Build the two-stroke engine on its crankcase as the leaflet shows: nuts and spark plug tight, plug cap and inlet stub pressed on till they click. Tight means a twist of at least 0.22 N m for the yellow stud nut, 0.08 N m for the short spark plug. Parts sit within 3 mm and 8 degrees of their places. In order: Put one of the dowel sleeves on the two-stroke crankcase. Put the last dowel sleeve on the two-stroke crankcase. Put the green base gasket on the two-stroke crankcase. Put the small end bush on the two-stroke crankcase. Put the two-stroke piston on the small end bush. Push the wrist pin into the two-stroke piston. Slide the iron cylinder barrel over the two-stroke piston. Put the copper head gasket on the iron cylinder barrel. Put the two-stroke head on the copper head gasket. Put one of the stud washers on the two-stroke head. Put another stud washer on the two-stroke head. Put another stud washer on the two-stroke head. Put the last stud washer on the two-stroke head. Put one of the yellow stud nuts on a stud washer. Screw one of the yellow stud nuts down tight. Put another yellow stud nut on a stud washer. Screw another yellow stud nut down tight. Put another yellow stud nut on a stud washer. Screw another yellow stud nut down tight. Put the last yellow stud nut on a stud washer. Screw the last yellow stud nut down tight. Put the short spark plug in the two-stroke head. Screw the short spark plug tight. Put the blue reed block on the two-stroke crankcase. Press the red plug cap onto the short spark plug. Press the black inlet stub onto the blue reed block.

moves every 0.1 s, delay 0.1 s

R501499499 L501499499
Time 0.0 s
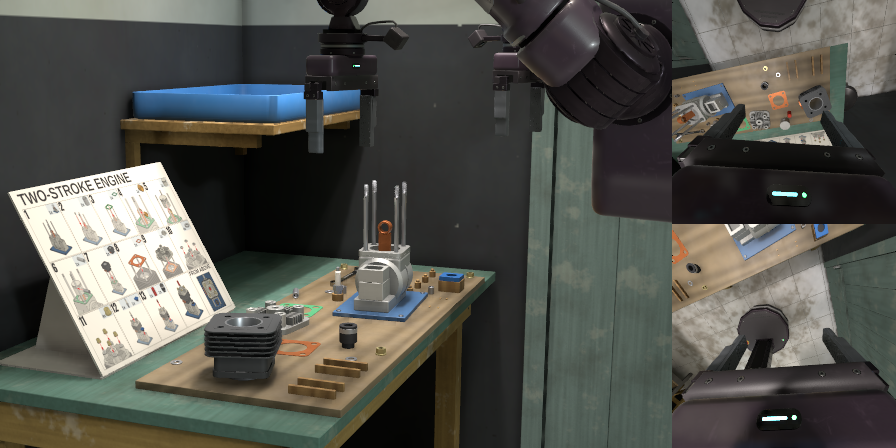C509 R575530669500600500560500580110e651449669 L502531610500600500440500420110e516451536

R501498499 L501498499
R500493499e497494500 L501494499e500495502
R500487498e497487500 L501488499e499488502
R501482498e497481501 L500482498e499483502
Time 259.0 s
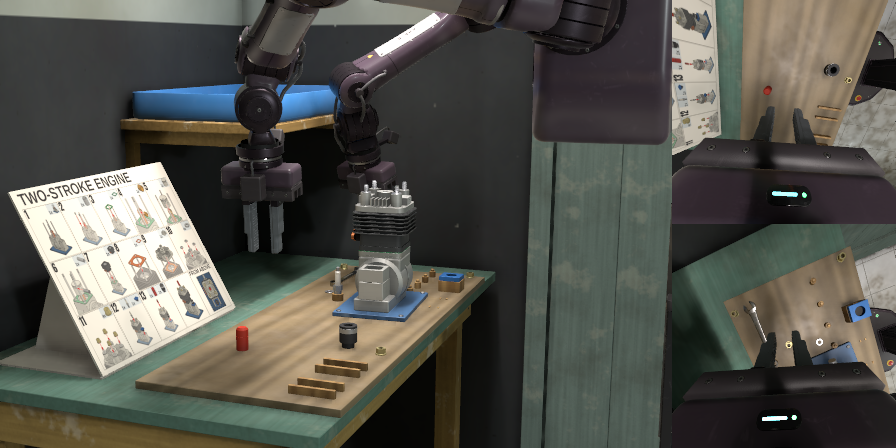C509 R519583743519595523579500438022e568474727 L473571622503599511596500471026e496470552

R502503497499511501500
R503506493499523502500
R504508492498529503500
R504509491498532504503
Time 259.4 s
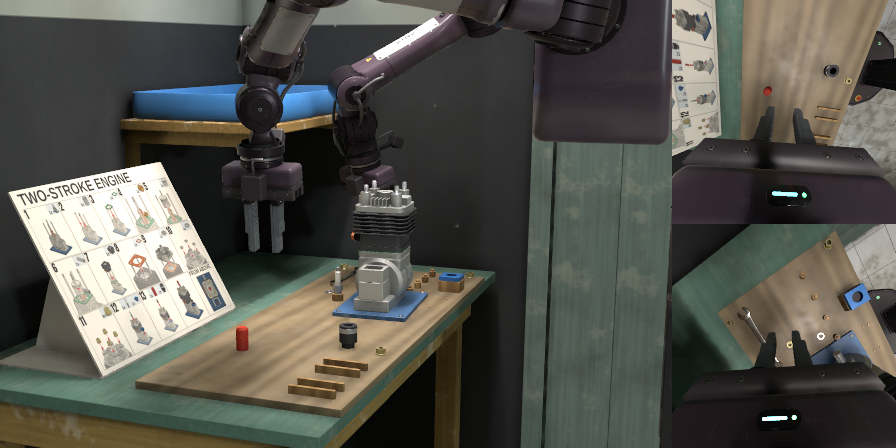C509 R520585742521596517562500422022e568476727 L473571623503599510596500471026e496470552

R505509491499533504500
R505508491499533503500
R505508490499533504500
R505507489500533504504
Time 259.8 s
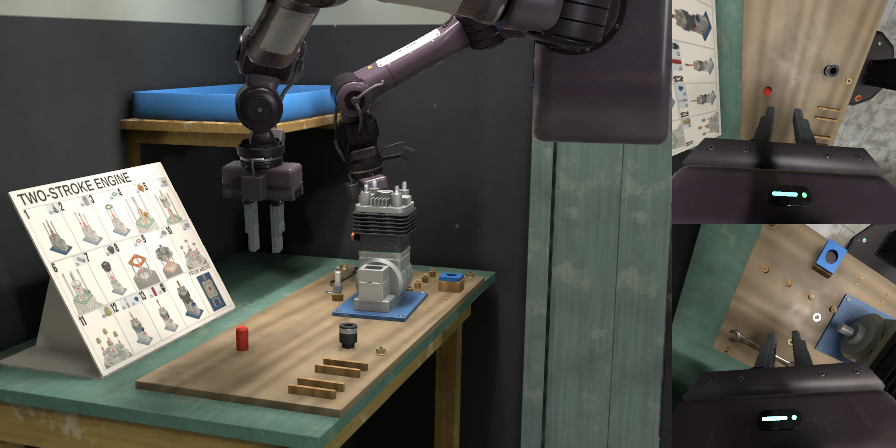C509 R522589739521598504516501401024e570482728 L473571623503599510596500471026e496470552

R505506489500533504500
R505505489500533504500
R505505488501533504500
R505504488502533504500
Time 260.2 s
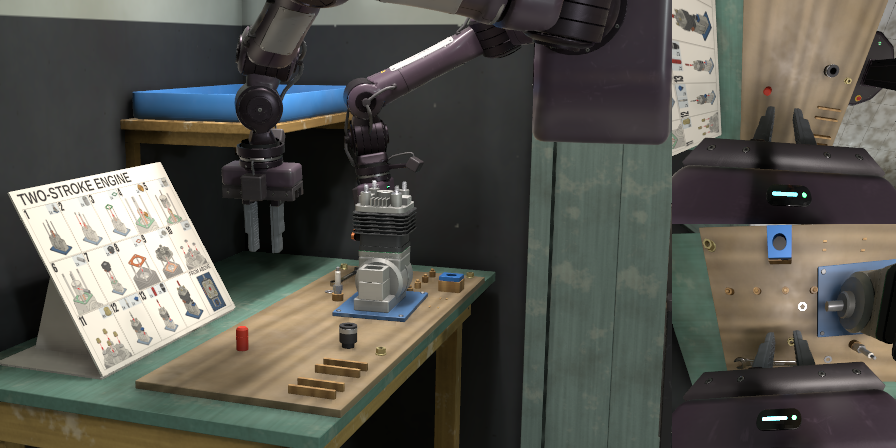C509 R523592735516599495471500404026e577486732 L473571623503599510596500471026e496470552

R505504489502533503500
R505503489502533503503e514502504
R505503489503533503500
R506504489503533502500
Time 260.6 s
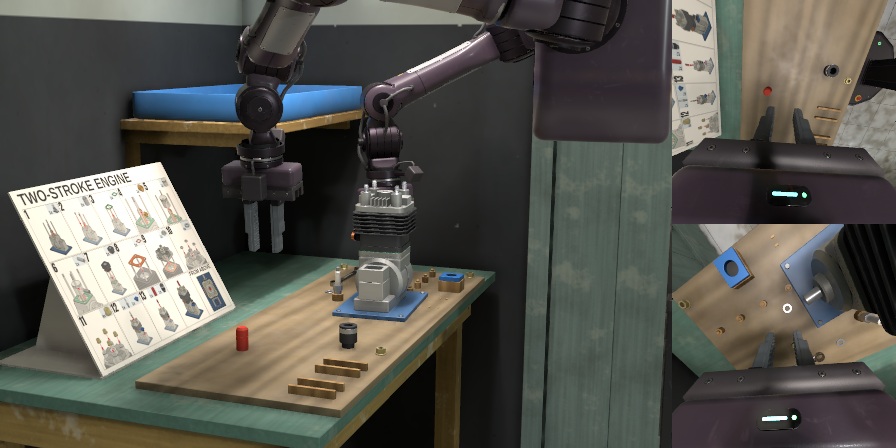C509 R526594730506600493423500436026e585488735 L473570623503599510596500471026e496469552

R506504489503533502500
R506504489504533502504
R506504489504532501500
R506506490503530500500
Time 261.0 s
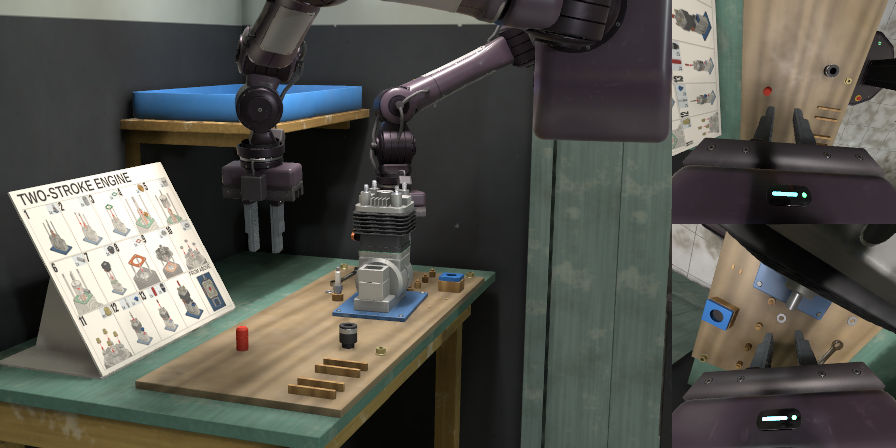C509 R528597725501600497402500482030e592490736 L473571623503599510596500471026e496469552

R504510493503523500500
R503513495502514500500
R502512497501507500500
R501508499
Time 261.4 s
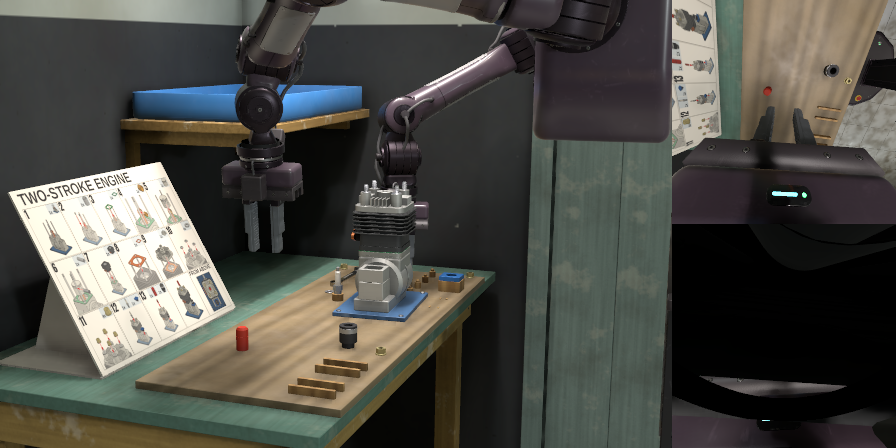C509 R529602723500600500401500512030e592494736 L473571623503599510596500471026e496469552

R501504499
R501502499
hold
hold
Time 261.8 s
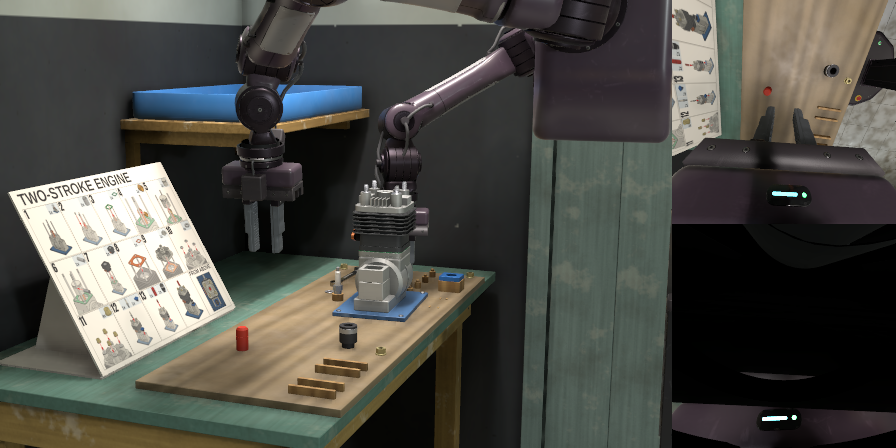C509 R530604723500600500401500513030e592495736 L473571623503599510596500471026e496469552

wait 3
R500499498
R499499497
R500499498
hold
hold
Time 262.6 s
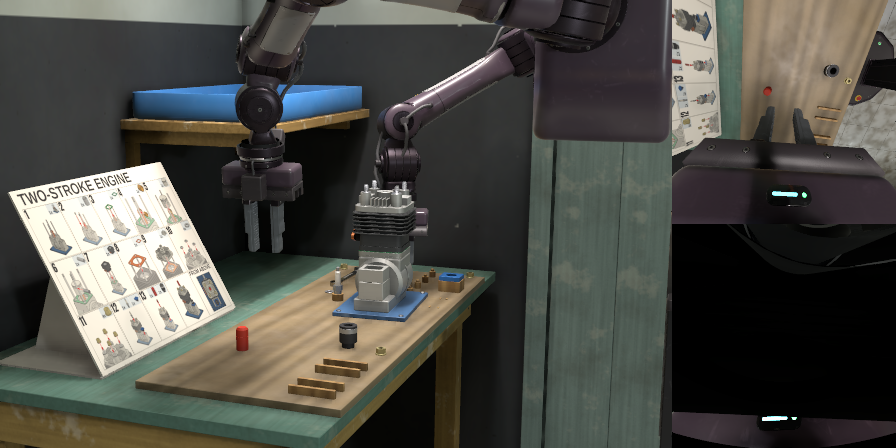C509 R529604723500600500401500513030e591495735 L473571623503599510596500471026e496469552

R501508499
R501516500
R501515500
R500510499
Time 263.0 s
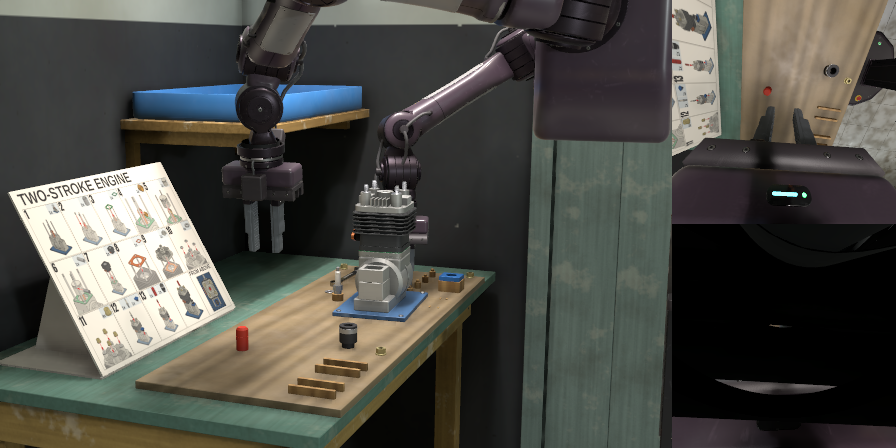C509 R529608723500600500401500513030e590497735 L473571623503599510596500471026e496469552

R501505499
hold
R501500499500500500496
hold
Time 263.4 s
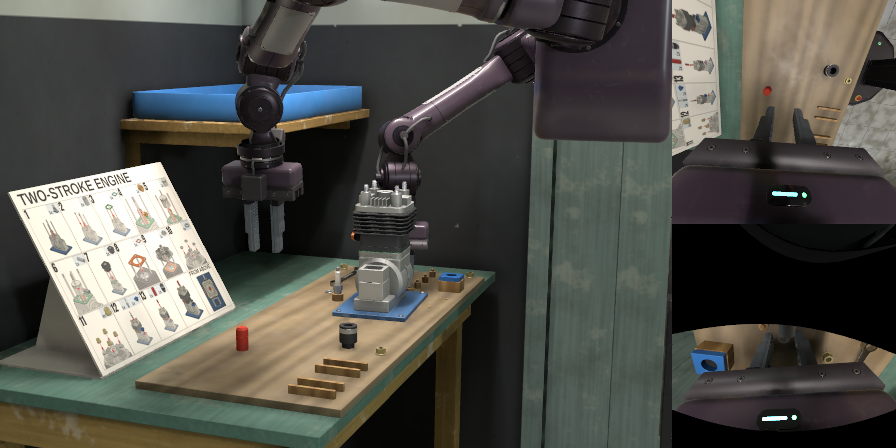C509 R529611723500600500401500513030e589498734 L473571623503599510596500471026e496469552

hold
hold
R501500499500500500496
hold
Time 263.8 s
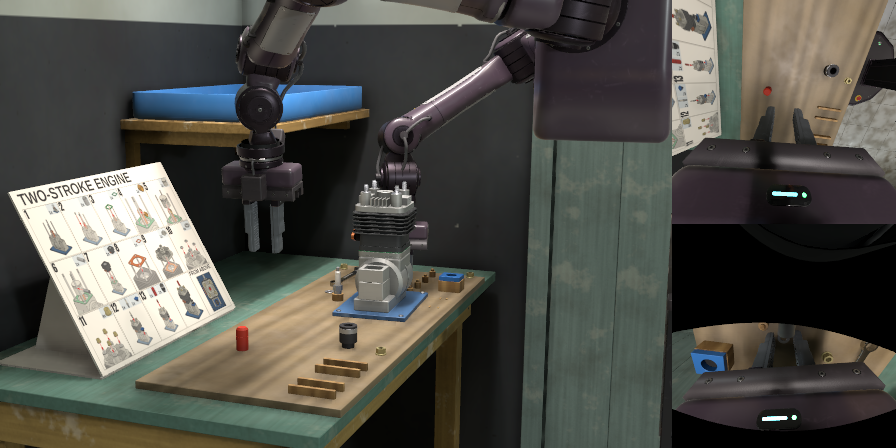C509 R529610723500600500401500513022e589498734 L473571623503599510596500471026e496469552

R500500499500500500496
hold
R501500499500500500496
Re496497500
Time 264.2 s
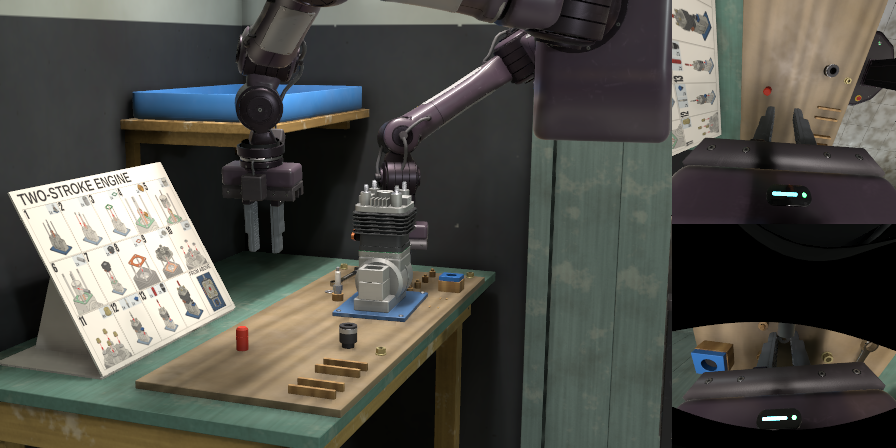C509 R529611723500600500401500513017e589498734 L473571623503599510596500471026e496469552

hold
hold
hold
hold
hold
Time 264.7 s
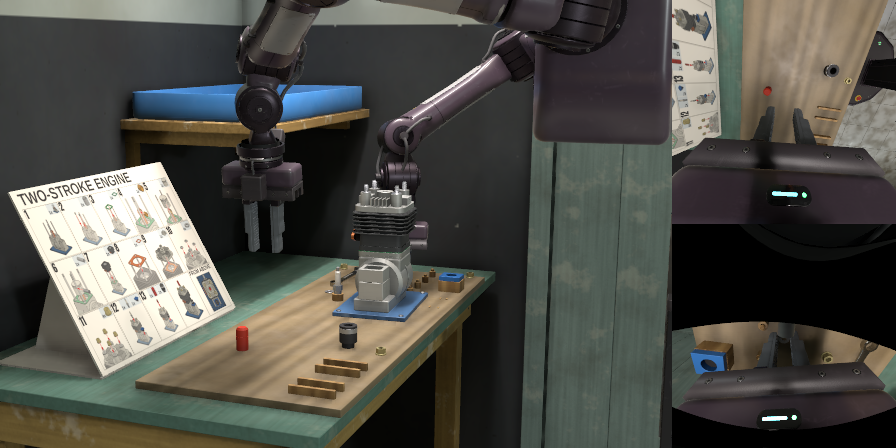C509 R529611723500600500401500513017e589497734 L473571623503599510596500471026e496470552

hold
hold
hold
hold
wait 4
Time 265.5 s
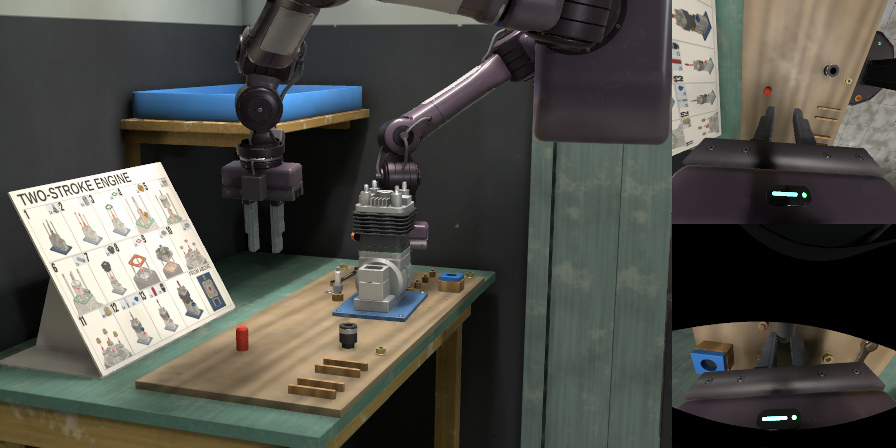C509 R529611723500600500401500513017e589497734 L473571623503599510596500471026e496470552

hold
hold
hold
hold
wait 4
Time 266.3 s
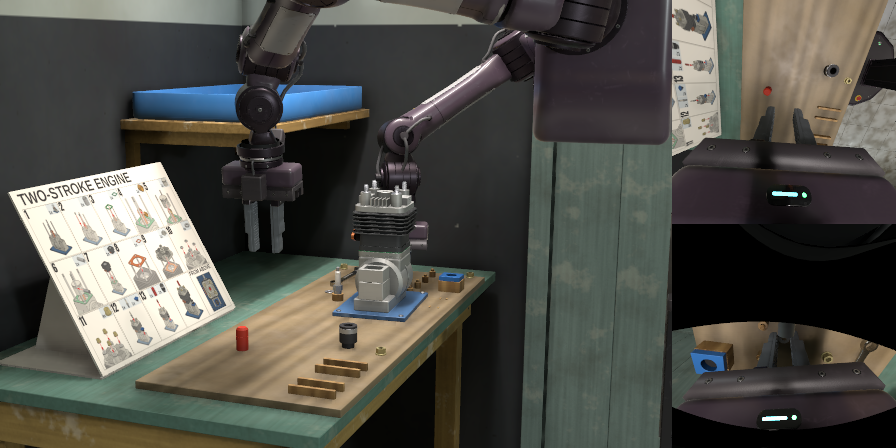C509 R529611723500600500401500513017e589497734 L473571623503599510596500471026e496470552

R501492499
R501483499
R501477503
R503477508500501500500
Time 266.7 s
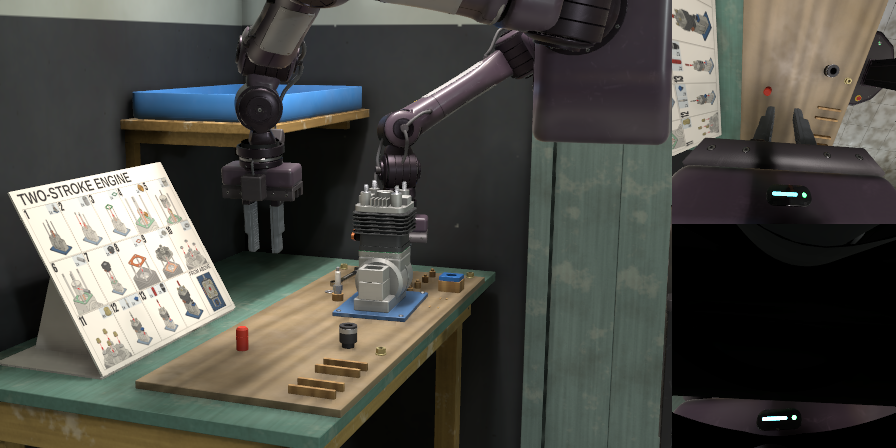C509 R529606723500600500401500513017e590496735 L473571623503599510596500471026e496470552

R503480514500503500500
R503482517500504500500
R503479514500504500500
R502473508500503500500
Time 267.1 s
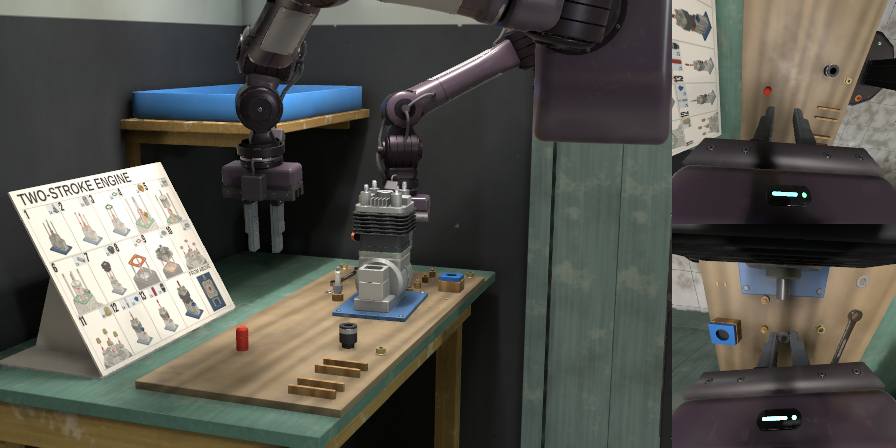C509 R530598729500600500401500516017e595492737 L473571623503599510596500471026e496470552

R499462498500503500500
R498454489
R497448484500502499500
R496444483500503499500e496477501
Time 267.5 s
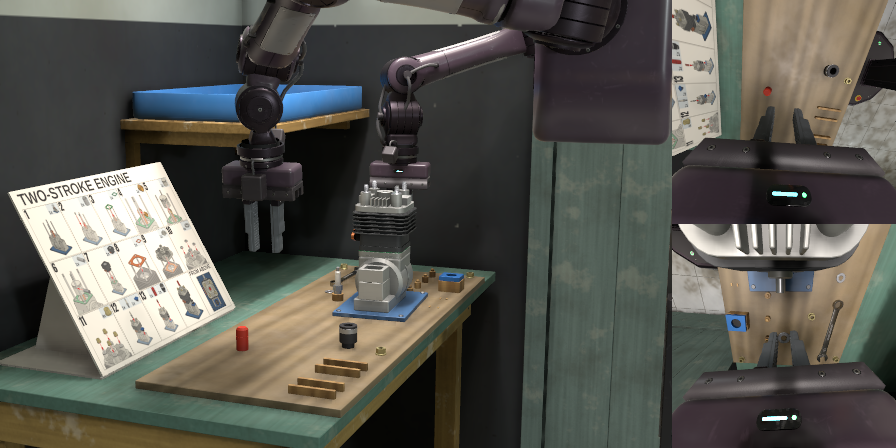C509 R530580728500600500402500521017e599487738 L473571623503599510596500471026e496470552

R495443483500503500500e492467499 Le500500503
R496444483500503499500e491463497
R497449484500502499500e492467496
R497455485500502499500e491468494
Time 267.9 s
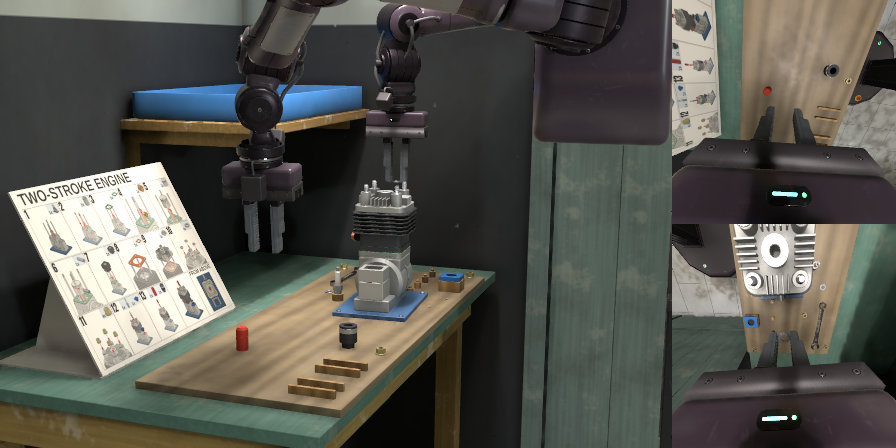C509 R528558722500600500403500525017e598474738 L473571623503599510596500471026e496470552

R495467485500502499500e488473493
R492480483500502500500e485481493
R487495480e479483491
R484506478500501500500e474483489
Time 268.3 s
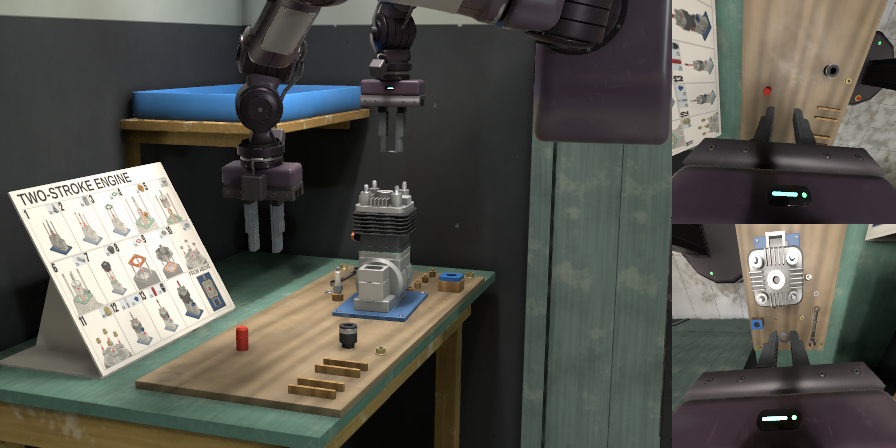C509 R524543715500600500404500528017e595463735 L473571623503599510596500471026e496469552

R483512478e472487488
R485514480e475495490
R491515487500501501506e483502495
R497515494
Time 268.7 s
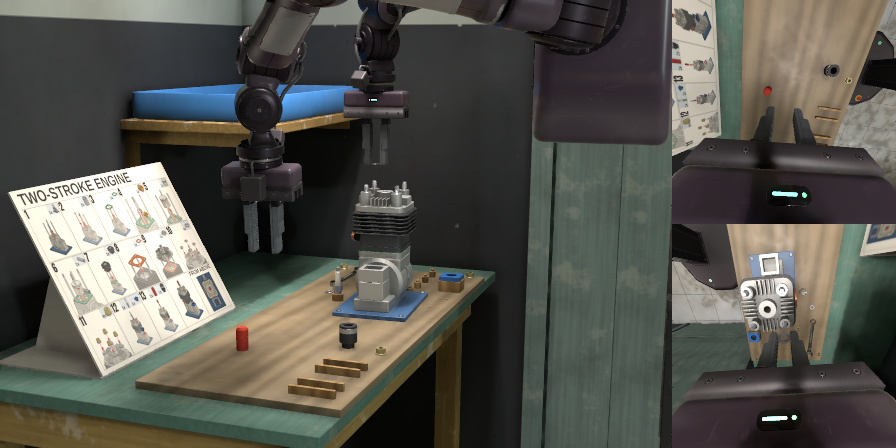C509 R517549706500600500404500529017e585458731 L473571622503599510596500471026e496469552

R501511498
R502507499
R501504500
hold
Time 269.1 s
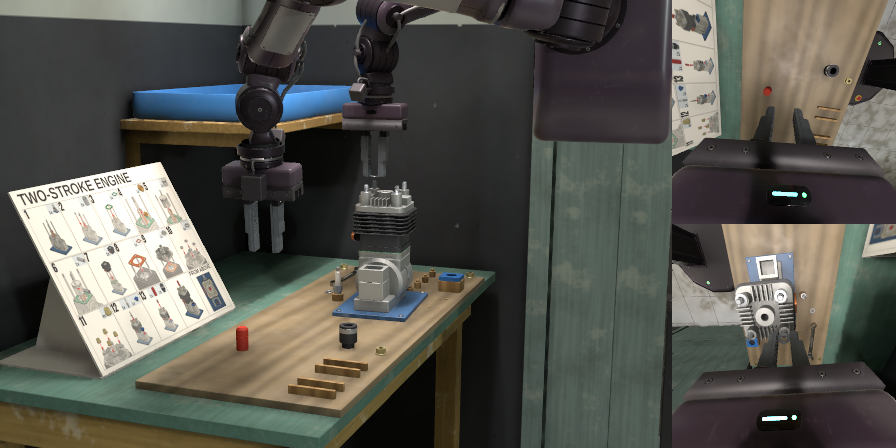C509 R517553705500600500405500530017e582459731 L473571623503599510596500471026e496469552

R501500499
R501500499
hold
hold
hold
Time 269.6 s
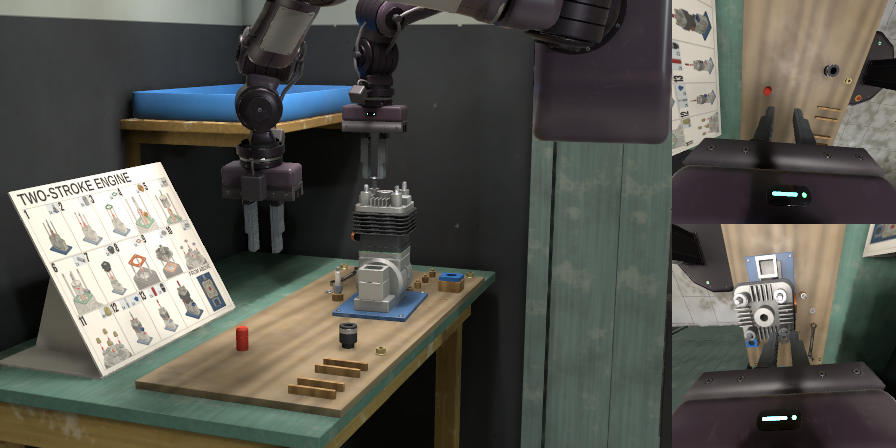C509 R517554706500600500404500530017e582460731 L473571623503599510596500471026e496469552

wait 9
R501502499
R501504499
R502505499
R501506499
R501506499
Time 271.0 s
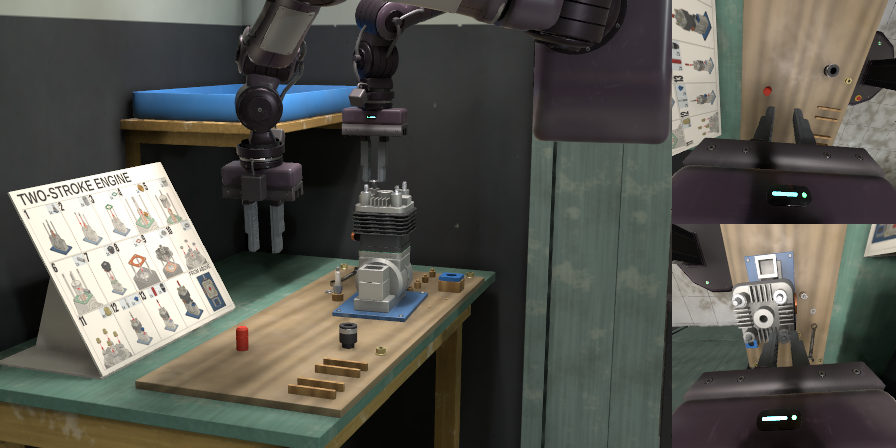C509 R517556705500600500404500530017e582461731 L473571623503599510596500471026e496469552

R501505499
R501503499
hold
hold
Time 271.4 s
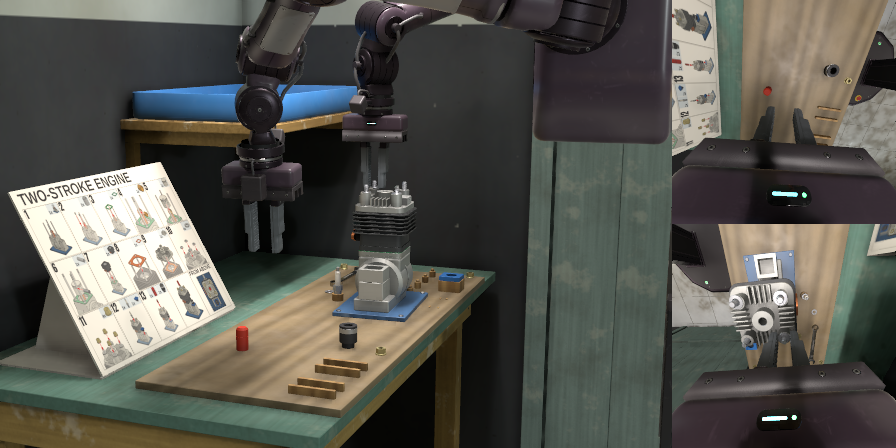C509 R517558705500600500404500530017e581462731 L473571623503599510596500471026e496469552

R501499499500500500510
R501499499500500500509
hold
hold
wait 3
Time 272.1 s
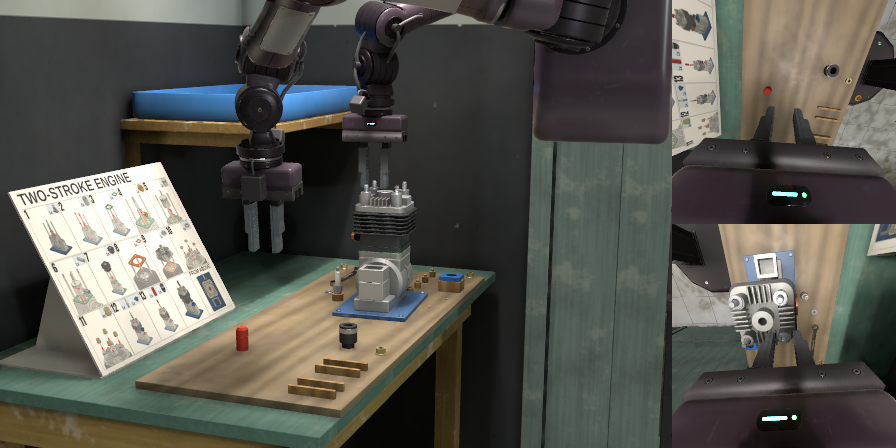C509 R517558705500600500404500530026e581462731 L473571623503599510596500471026e496469552

hold
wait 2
R501490500
R501482502499501500500
R502483506496503501500
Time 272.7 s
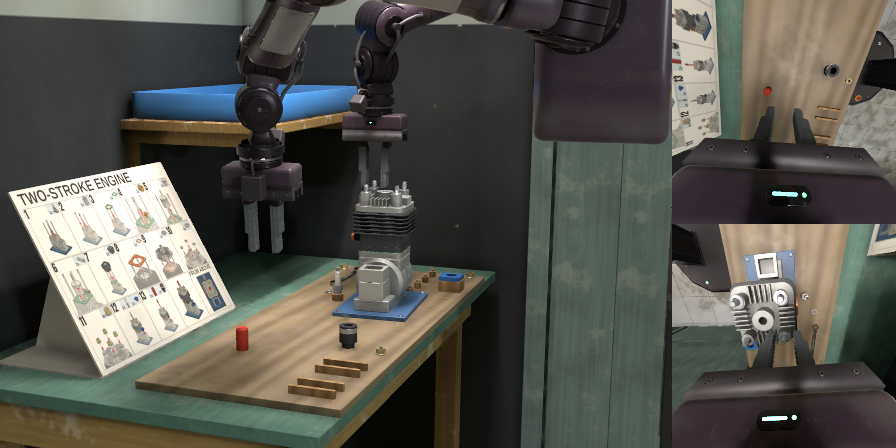C509 R517557706500600500404500530026e582461731 L473571623503599510596500471026e496469552

R502488511493505502503
R502492516491507504500
R501497519490508505500
R498506519490508504500
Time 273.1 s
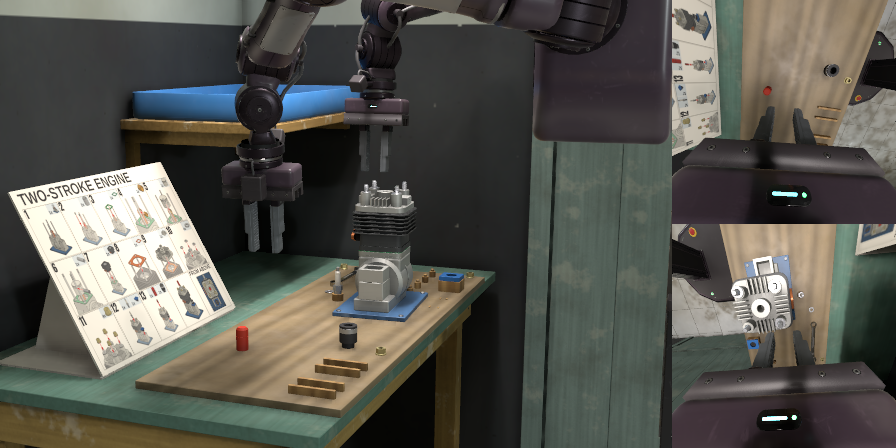C509 R517551711496599490407500536026e590462734 L473571622503599510596500471026e496469552

R494515517491507504500
R489524515492506504500
R486532514493506504500
R482540512493506504500
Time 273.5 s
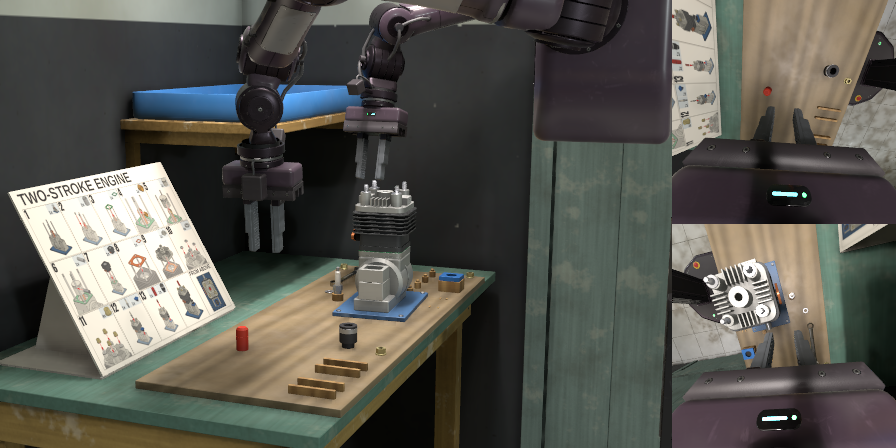C509 R514558719488597477412500547029e595468736 L473571623503599510596500471026e496469552

R479546509493506505500
R478550501493506505500
R478550494494506505500
R479546490495506505500
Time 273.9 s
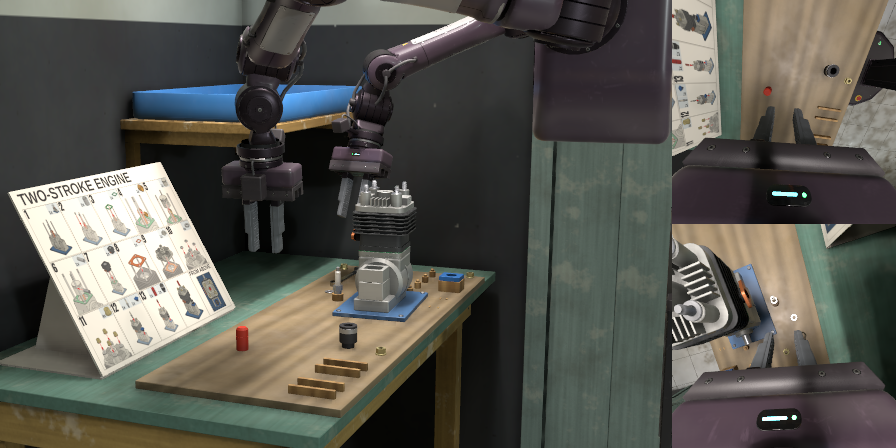C509 R505578723480592467416501554029e587478736 L473571623503599510596500471026e496469552

R482541488496505504500
R488534490497503503500
R494526493
R498517495
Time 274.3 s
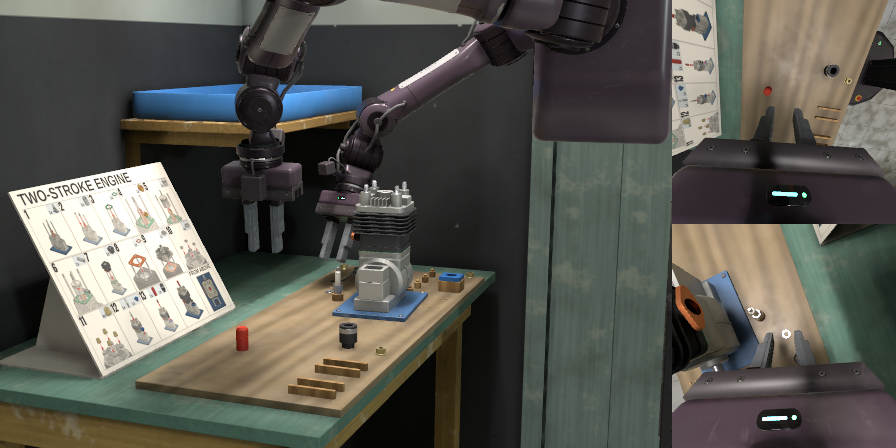C509 R497597720473589463420501560029e579491732 L473571623503599510596500471026e496469552

R499509496
R500504498
R500502498
hold
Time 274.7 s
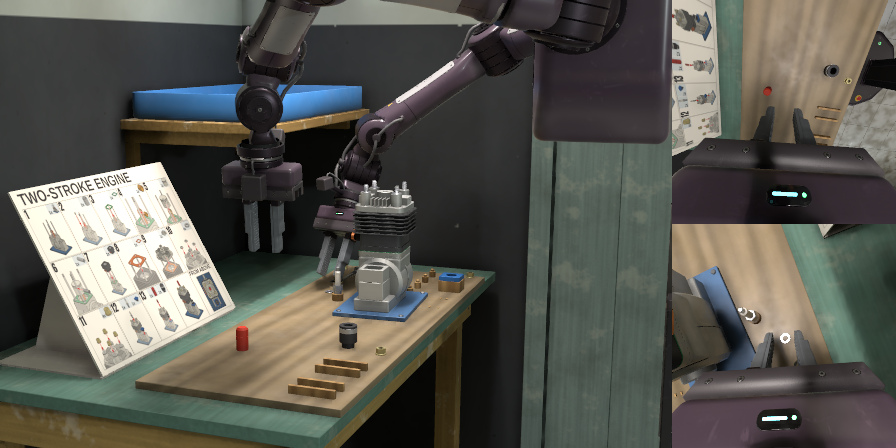C509 R496603719472588462420500560029e577494731 L473571623503599510596500471026e496469552

R501499499
hold
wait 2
R500507497
R499516496500501501500
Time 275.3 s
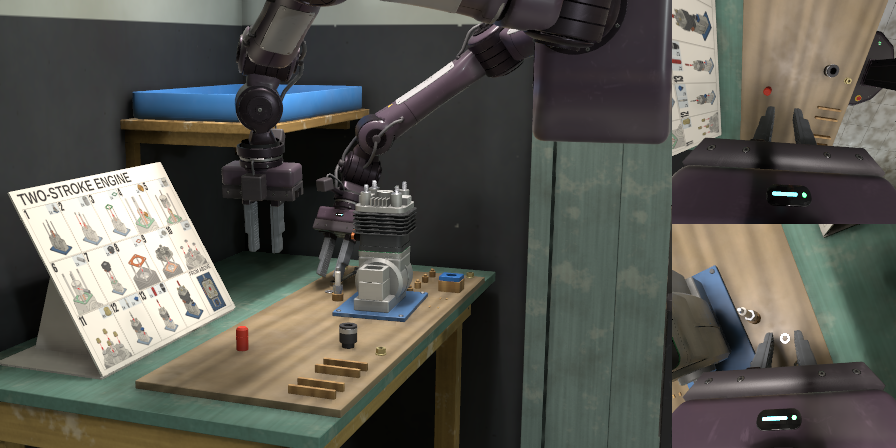C509 R496603719472588463420500560029e577494730 L473571623503599510596500471026e496469552

R499515495
R499509497
R500504498
hold
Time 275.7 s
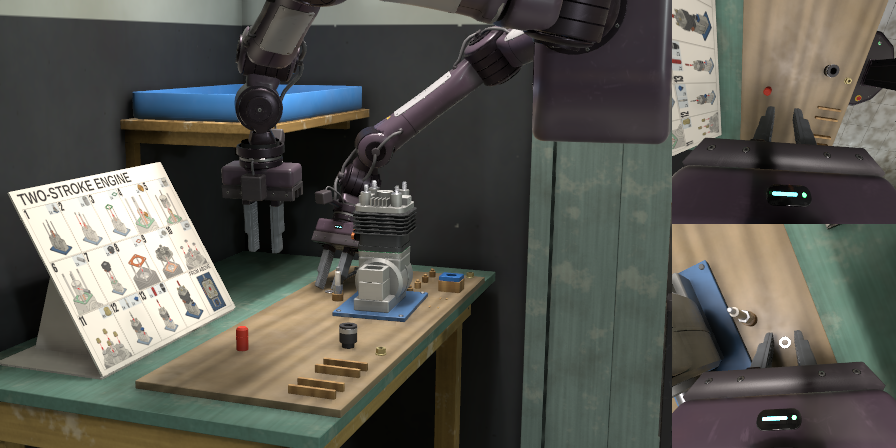C509 R495609717471588463420500561029e575499728 L473571623503599510596500471026e496469552

R501500499
R501500499500500500496
hold
hold
hold
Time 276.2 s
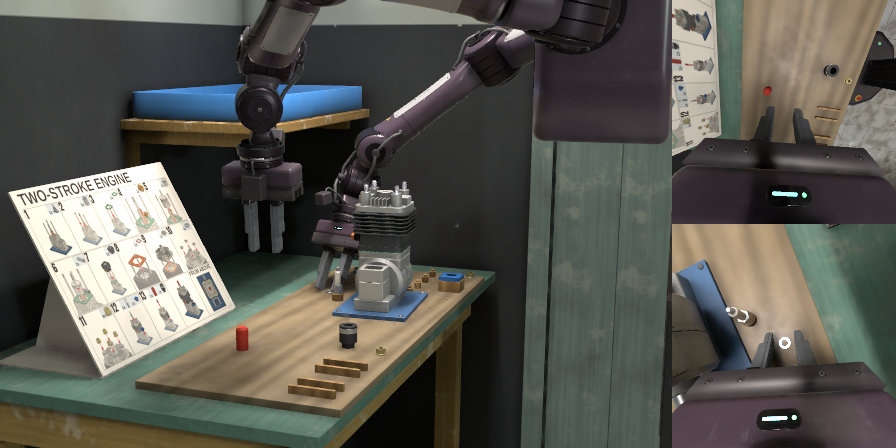C509 R495609717471588462420500561029e574499728 L473571623503599510596500471026e496469552

hold
R501500499500500500496
hold
R501500499501500500496
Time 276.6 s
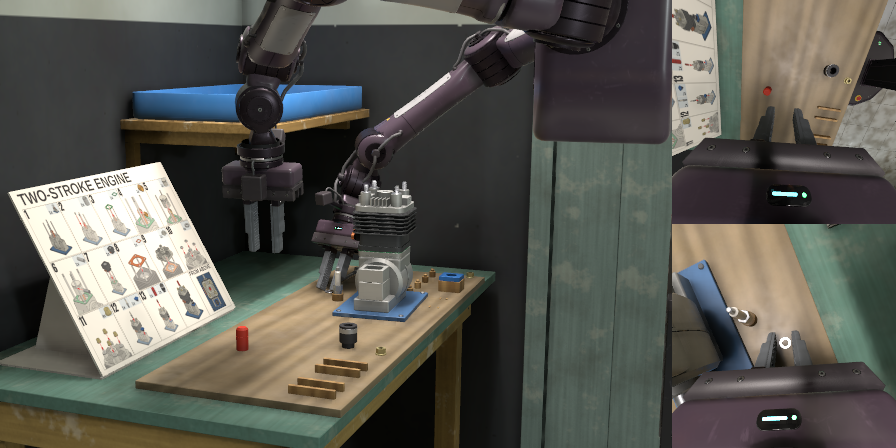C509 R495609717471588462420500561021e574499728 L473571623503599510596500471026e496469552

hold
R501500499500500500496
hold
hold
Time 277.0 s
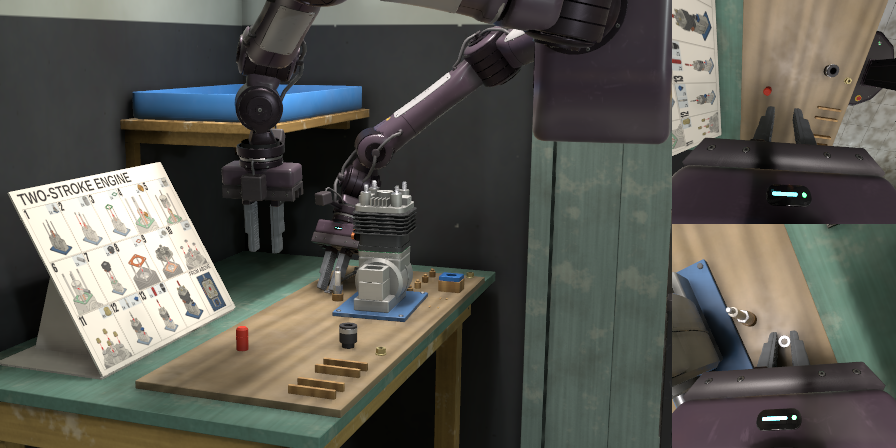C509 R495609717471588463420500561017e574499728 L473571623503599510596500471026e496469552

hold
hold
hold
hold
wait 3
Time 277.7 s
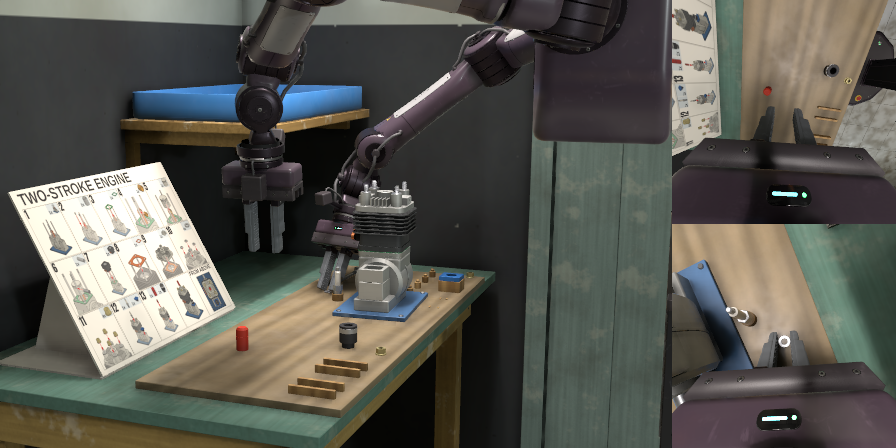C509 R495609717471588462420500561017e574499728 L473571623503599510596500471026e496469552

hold
hold
hold
hold
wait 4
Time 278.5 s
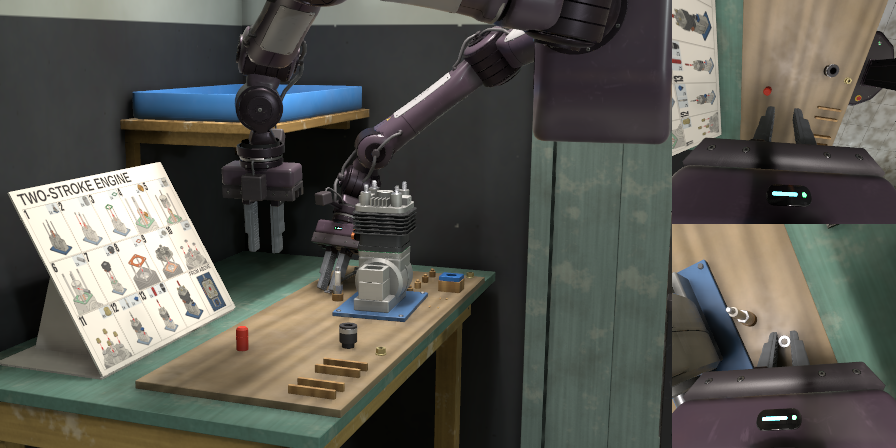C509 R495609717471588462420500561017e574499728 L473571623503599510596500471026e496469552

hold
hold
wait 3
R501491499
R501482500
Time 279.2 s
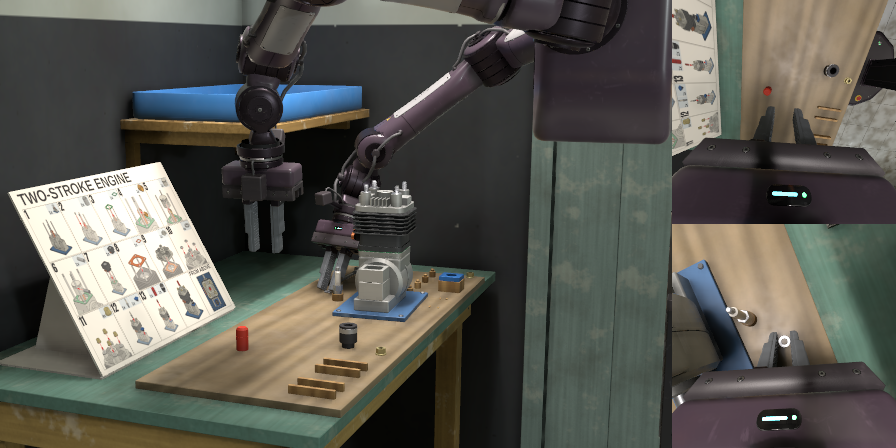C509 R495609717471588462420500561017e574499728 L473571623503599510596500471026e496469552

R502477504500498500500
R504477508500496500500e498486503
R507479513500494500500e497486502
R509480517500493500500
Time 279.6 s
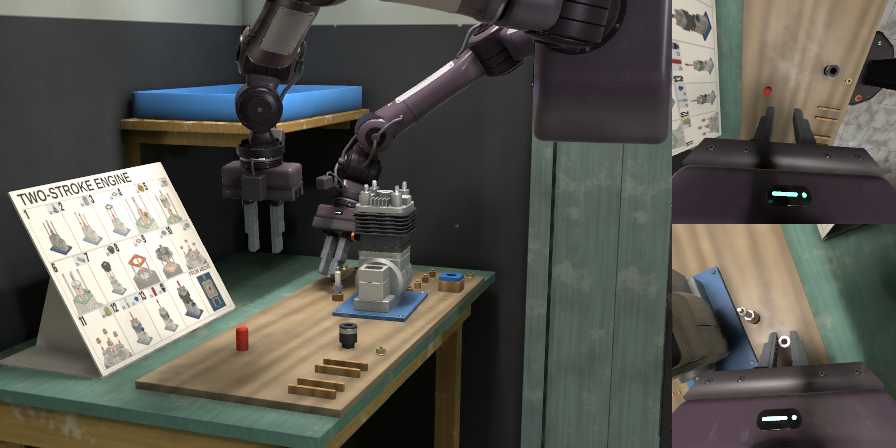C509 R496601719472588462419500558017e577493731 L473571623503599510596500471026e496469552

R512478514500493500500
R516473507500493500500
R521463497500494500500
R527455489500495499500
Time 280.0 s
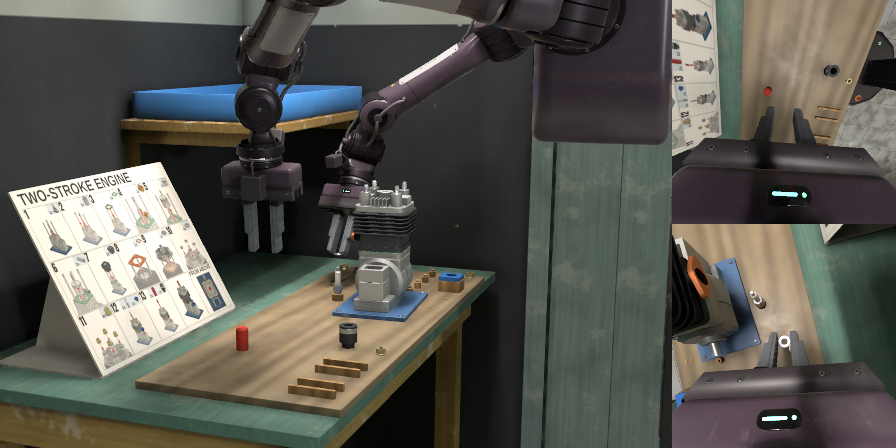C509 R501591726476588459413499549017e581486733 L473571623503599510596500471026e496469552

R529450485500495499500
R530448483500495500500e533477506
R530448483500494500500
R530449484499494499500
